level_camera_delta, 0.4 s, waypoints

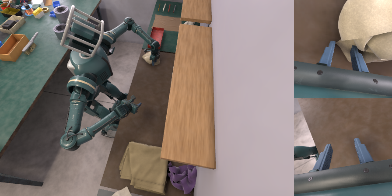R -73 970 564, 39 64 66, 86 0 -51, 50. L 70 1124 1088, 1 100 2, 47 -2 88, 36. Base. Camera 1929, 0 85 53, 100 0 0

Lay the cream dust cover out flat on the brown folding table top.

L500511500499500499500 B500500500
